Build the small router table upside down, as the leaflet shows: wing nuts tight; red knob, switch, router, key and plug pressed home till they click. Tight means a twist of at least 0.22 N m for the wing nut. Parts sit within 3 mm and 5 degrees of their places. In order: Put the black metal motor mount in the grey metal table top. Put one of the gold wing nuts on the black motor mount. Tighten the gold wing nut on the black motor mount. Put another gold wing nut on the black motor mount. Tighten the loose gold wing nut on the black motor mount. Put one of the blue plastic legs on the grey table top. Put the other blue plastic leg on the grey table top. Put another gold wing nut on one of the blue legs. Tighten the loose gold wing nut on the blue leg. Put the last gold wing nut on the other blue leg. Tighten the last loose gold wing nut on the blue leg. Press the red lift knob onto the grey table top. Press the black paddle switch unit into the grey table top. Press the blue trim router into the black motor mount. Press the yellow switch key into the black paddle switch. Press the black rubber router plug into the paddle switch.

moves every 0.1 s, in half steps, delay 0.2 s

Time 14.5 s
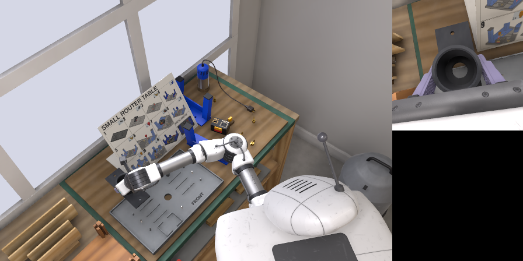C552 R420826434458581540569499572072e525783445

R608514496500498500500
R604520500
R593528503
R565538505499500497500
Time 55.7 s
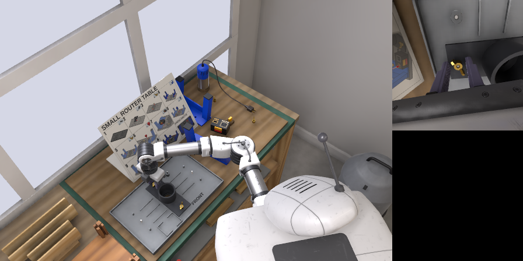C552 R444849445501600500582500443030e533792448

R519422512528476528530
R528426519533472531500
R538432522537468528500
R549438523540466523500
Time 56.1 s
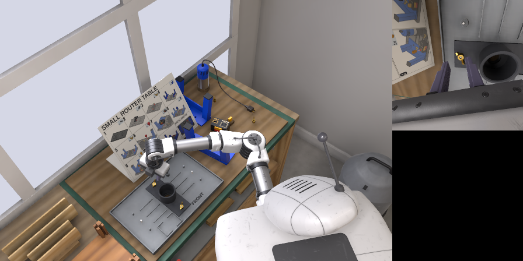C552 R446833447484598515588521457030e542785449

R559444524540464514500
R575450525537462499500
R585456527531458484500
R592464528526458475500
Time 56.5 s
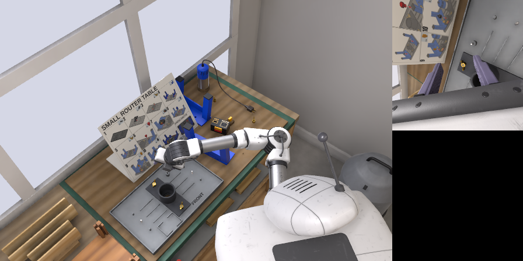C552 R458820452464587534590542490060e564780449

R594472527525458470500
R594476527525456470500
R594480527523456469500
R598484529521458468500
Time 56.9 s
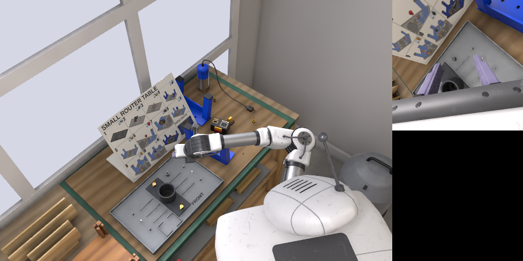C552 R480811458468585542593520531060e588774441

R601486528521458468500
R603488527517456475500
R602490529512456481500
R598498529511458492500
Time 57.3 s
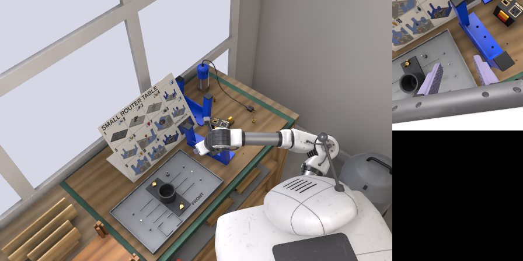C552 R501808464472585545580495560060e606774430

R590506527512462502500
R569524520512468506500
R544538514511478506500
R520538506505488503500
